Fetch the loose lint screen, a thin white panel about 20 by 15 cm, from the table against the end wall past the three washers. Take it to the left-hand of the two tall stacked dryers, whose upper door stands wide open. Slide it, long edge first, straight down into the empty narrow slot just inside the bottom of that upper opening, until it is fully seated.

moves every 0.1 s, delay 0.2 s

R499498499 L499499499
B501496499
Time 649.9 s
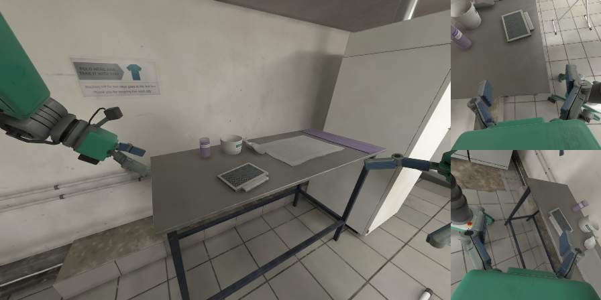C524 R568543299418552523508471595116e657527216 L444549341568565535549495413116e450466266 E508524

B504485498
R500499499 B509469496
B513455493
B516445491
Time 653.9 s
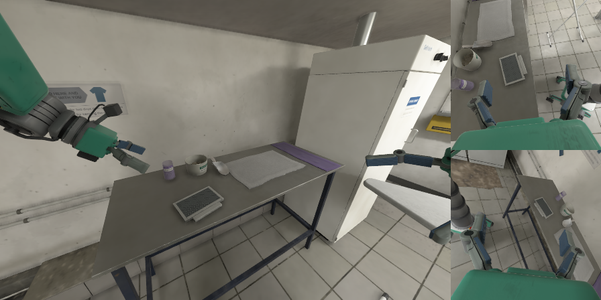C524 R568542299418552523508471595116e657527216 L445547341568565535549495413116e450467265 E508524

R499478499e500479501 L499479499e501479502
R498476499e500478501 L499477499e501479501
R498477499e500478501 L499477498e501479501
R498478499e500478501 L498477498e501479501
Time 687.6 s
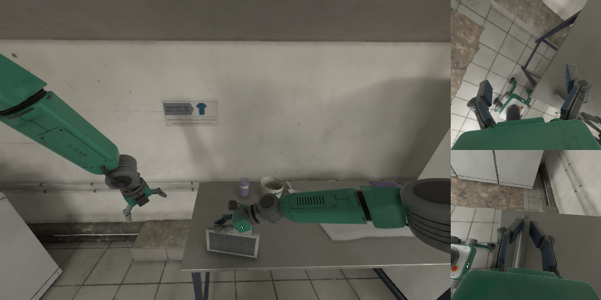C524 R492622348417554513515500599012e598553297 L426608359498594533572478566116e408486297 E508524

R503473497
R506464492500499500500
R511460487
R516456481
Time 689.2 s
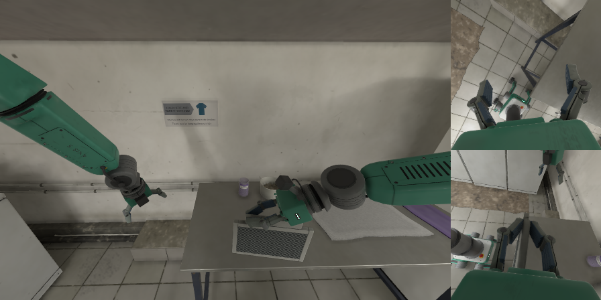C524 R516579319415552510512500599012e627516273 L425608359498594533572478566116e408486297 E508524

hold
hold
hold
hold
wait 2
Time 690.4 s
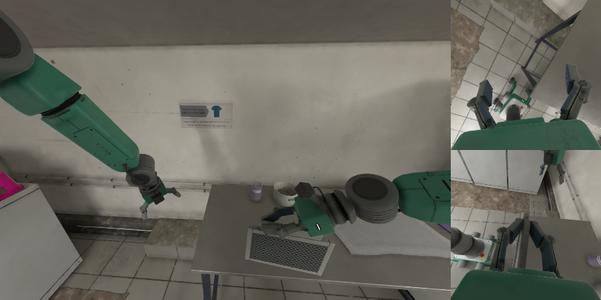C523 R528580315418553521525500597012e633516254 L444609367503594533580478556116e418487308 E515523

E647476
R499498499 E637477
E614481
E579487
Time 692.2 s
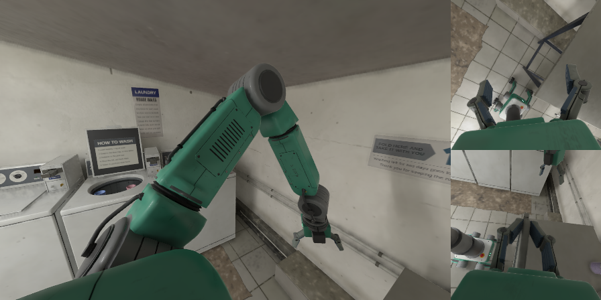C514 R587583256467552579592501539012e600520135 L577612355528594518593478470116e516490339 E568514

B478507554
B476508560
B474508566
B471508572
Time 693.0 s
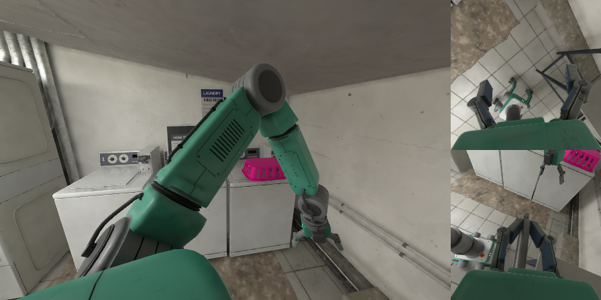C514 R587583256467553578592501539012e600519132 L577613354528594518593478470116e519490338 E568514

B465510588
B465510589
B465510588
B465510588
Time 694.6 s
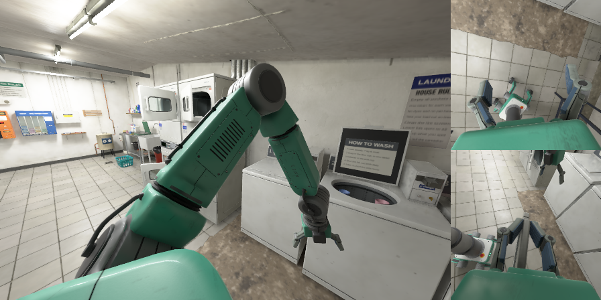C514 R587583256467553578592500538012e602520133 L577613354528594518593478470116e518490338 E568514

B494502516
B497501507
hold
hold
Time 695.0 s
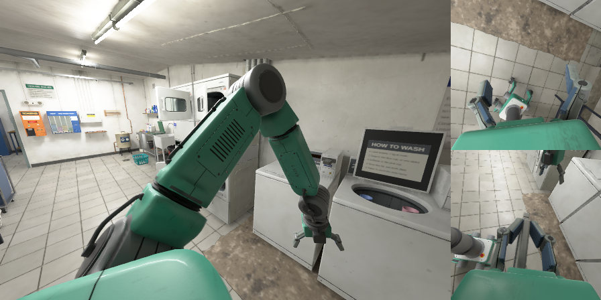C514 R587583256467553578592500538012e602520135 L578613354528594518593478470116e516490338 E568514

hold
hold
hold
hold
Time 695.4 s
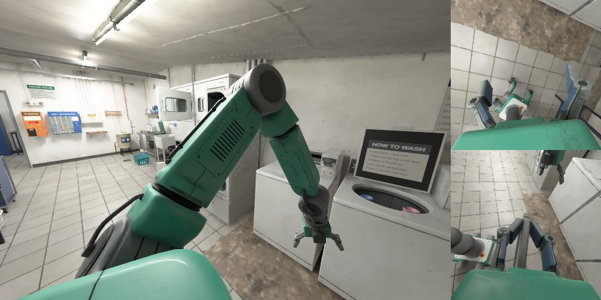C514 R587583256467553578592500538012e601520136 L577613354528594518593478470116e514490339 E568514

B500502500
B499505501
B497510501
B495515502
B494521502
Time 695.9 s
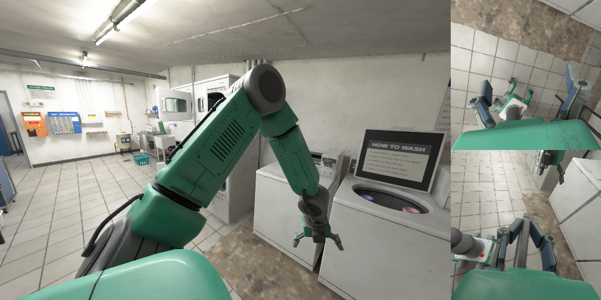C514 R587583256467552579592500538012e601520136 L577612355528594518593478470116e514490340 E568514

B494526502
B493530503
B491534504
B490538504
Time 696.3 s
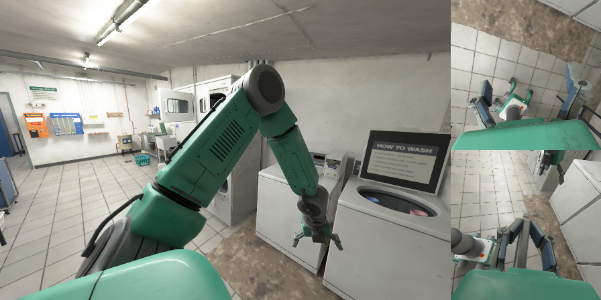C514 R586583257467552579592500538012e601519139 L577612356528594518593478470116e514491342 E568514

B489542504
B488546505
B486550505
B486554506
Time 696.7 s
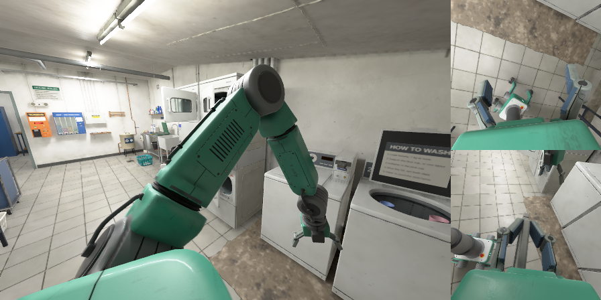C514 R586583257467552578592500539012e601519138 L577613355528594518593478470116e514491341 E568514

B485557506
B484561507
B483564507
B482566507
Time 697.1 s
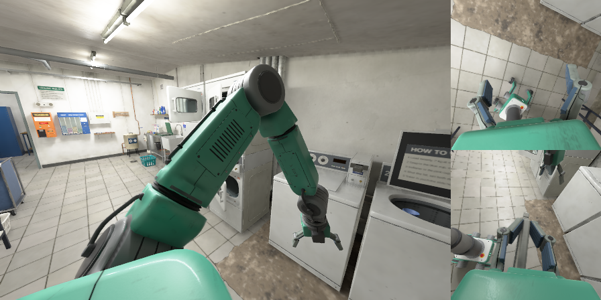C514 R586583257467552579592500538012e601519138 L577612355528594518593478470116e514491341 E568514

B482568507
B481570507
B481573507
B480574508
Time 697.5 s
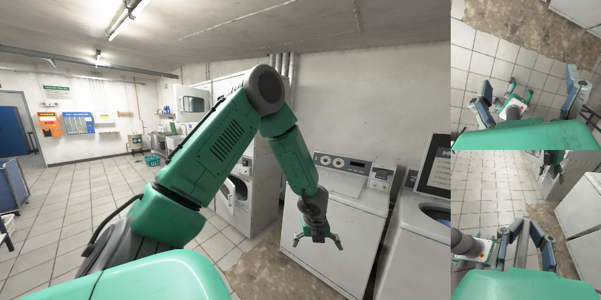C514 R586583257467553578592500538012e601519137 L577613355528594518593478470116e514490340 E568514

B480575508
B480576508
B480577508
B479578508
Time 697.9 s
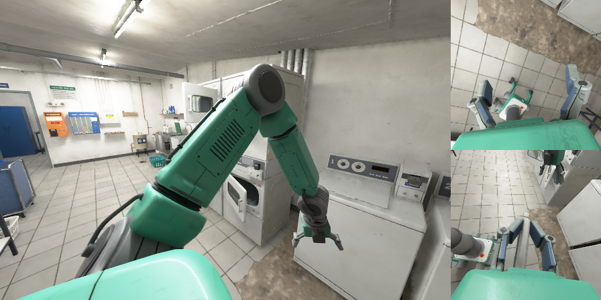C514 R587583256467552578592500538012e601520137 L577612355528594518593478470116e514490340 E568514

B479578508
B479577508
B480576508
B480575508
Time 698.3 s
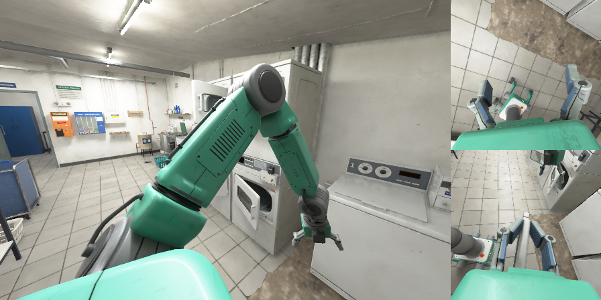C514 R587583256467552578592500538012e601520136 L577612355528594518593478470116e514490340 E568514

B480575508
B480573508
B481571508
B482569507
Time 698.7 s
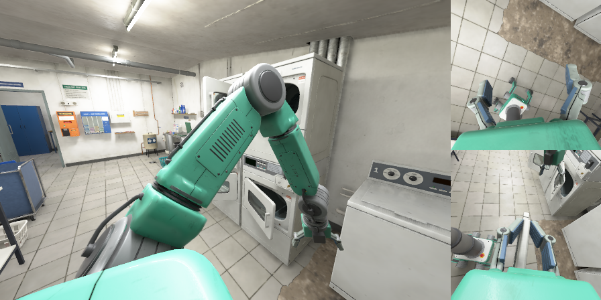C514 R587583256467553578592500538012e601520136 L577613354528594518593478470116e514490339 E568514

B482567507
B483564507
B484561507
B485558506
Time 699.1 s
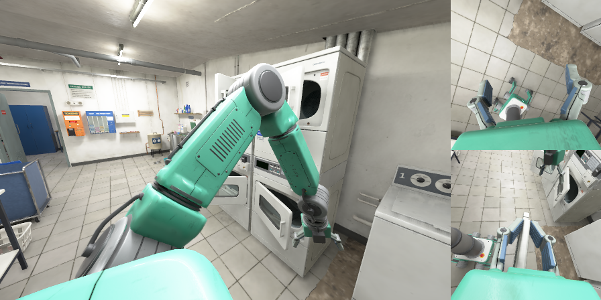C514 R587583256467553578592500538012e602520135 L577613354528594518593478470116e515490339 E568514

B485555506
B486551505
B488547505
B489543504
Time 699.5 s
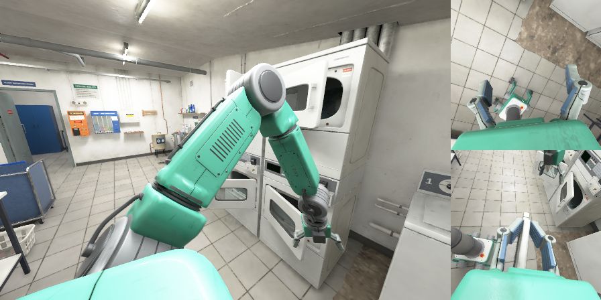C514 R587583256467553578592500538012e602520135 L577613354528594518593478470116e515490338 E568514

B490539504
B491535504
B492531504
B493526503
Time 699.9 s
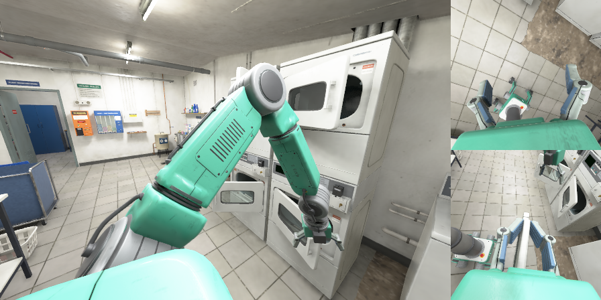C514 R587583255467553578592500538012e602520134 L577613354528594518593478470116e515490338 E568514

B494521502
B496516501
B497512501
B498507501
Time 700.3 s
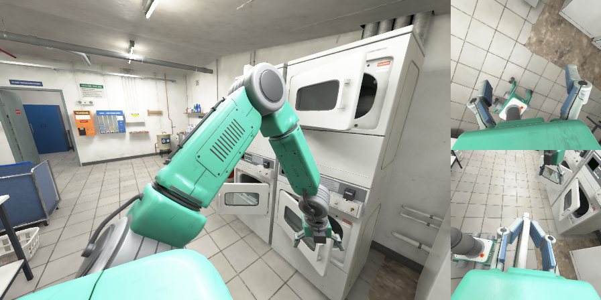C514 R587583255467553578592500538012e602520134 L578613354528594518593478470116e515490337 E568514

hold
B500503500
B500508501
B499514501
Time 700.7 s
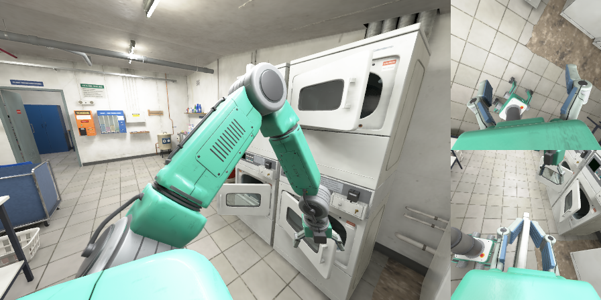C514 R587583255467553578592500538012e602520134 L578613353528594518593478470116e515490337 E568514

B499519502
B498524502
B498529503
B497533503
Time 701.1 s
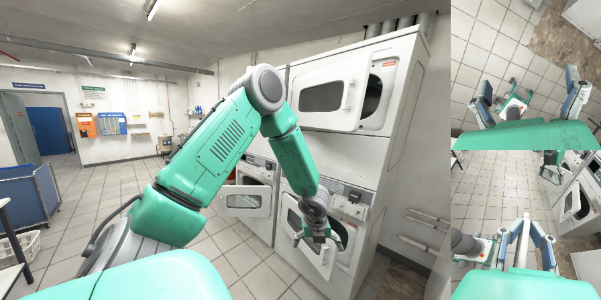C514 R587583257467552579592500538012e601520138 L577612355528594519593479470116e514490341 E568514

B497537504
B497541505
B497545505
B496549505
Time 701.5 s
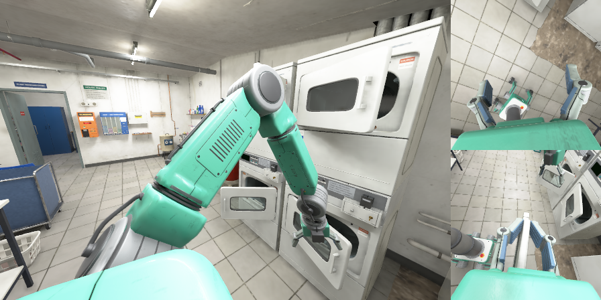C514 R586583257467553578592500538012e601519138 L577613355528594518593478470116e514491341 E568514

B496554505
B496558506
B496561507
B495564507
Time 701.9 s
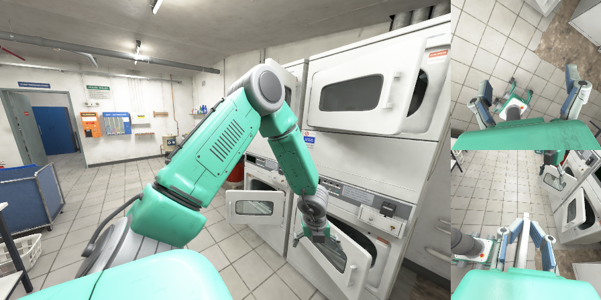C514 R586583257467552579592500538012e601519138 L577612355528594518593478470116e514491341 E568514

B494567507
B494570507
B494572508
B495574508
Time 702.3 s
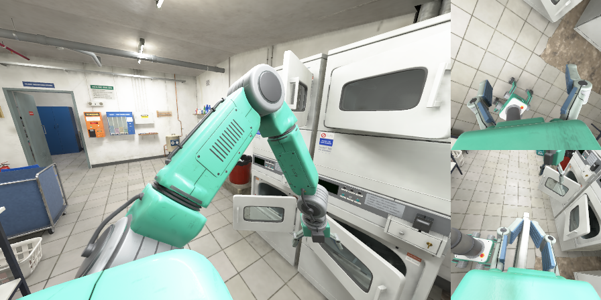C514 R586583257467552578592500538012e601519138 L577613355528594518593478470116e514491341 E568514

B494576508
B494577508
B494578508
B494579509
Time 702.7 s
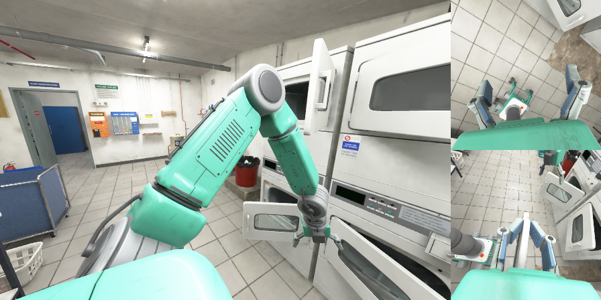C514 R587583256467552578592500538012e601519137 L577612355528594518593478470116e514490340 E568514

B494580509
B494580508
B494580508
B493579508
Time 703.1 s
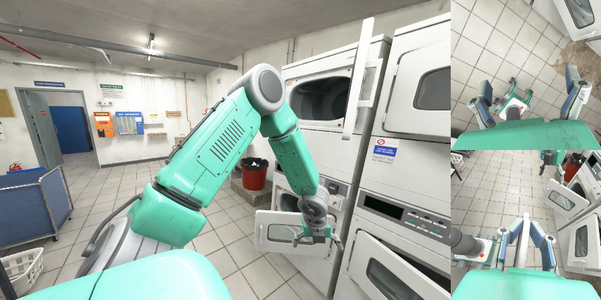C514 R587583256467552578592500538012e601520136 L577612355528594518593478470116e514490340 E568514

B493578509
B494577508
B495576508
B494574508
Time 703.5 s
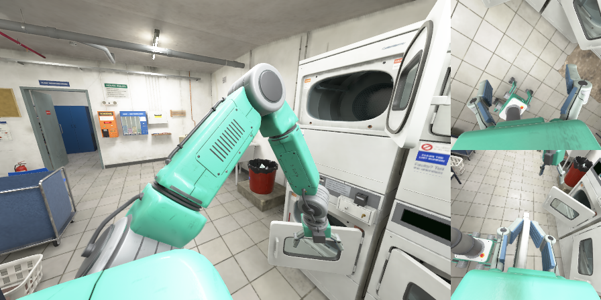C514 R587583256467553578592500538012e601520136 L577613354528594518593478470116e514490339 E568514

B494572508
B494570507
B495568507
B495565507
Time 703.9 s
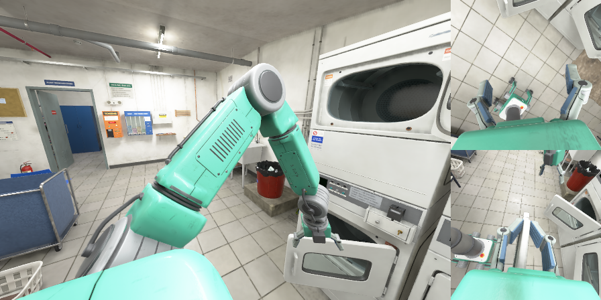C514 R587583256467553578592501538012e601520135 L577613354528594518593478470116e514490339 E568514

B496561507
B496558506
B496554506
B496550505
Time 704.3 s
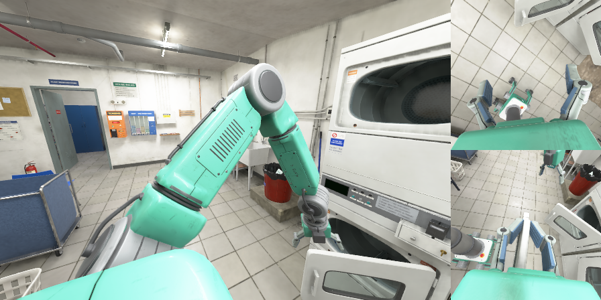C514 R587583256467553578592500538012e602520135 L577613354528594518593478470116e515490338 E568514

B496546505
B497543505
B497538504
B498533503
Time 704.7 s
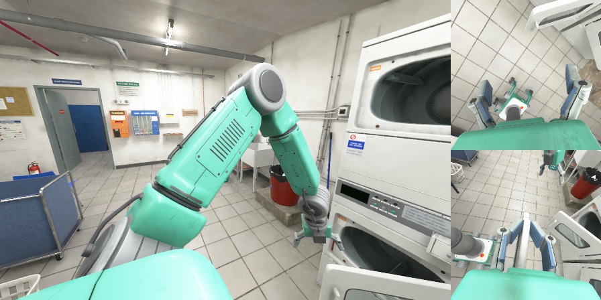C514 R587583255467553578592500538012e602520134 L577613354528594518593478470116e515490338 E568514

B498529503
B498524503
B498519502
B499514501
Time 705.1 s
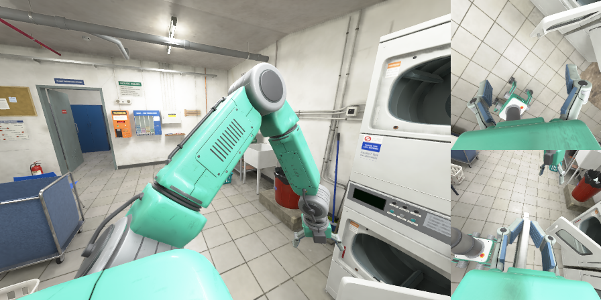C514 R587583255467553578592500538012e602520134 L577613354528594518593478470116e515490338 E568514

B500509501
hold
B501503500
B504506500
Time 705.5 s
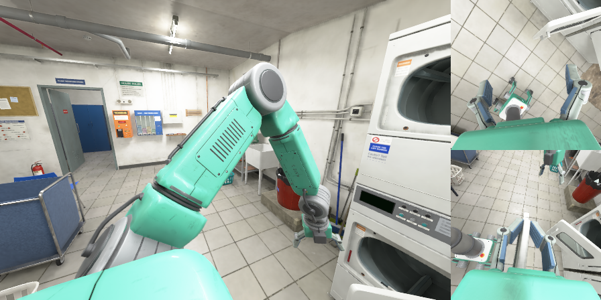C514 R587583255467553578592500538012e602520134 L578613353528594518593478470116e516490337 E568514

B508512500
B512518500
B516525500
B519530500
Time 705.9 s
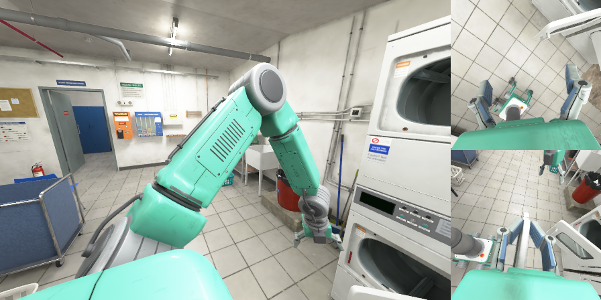C514 R587583256467552579592500538012e602520137 L577612355528594518593478470116e515490341 E568514

B522534500
B525538500
B528542501
B531546501
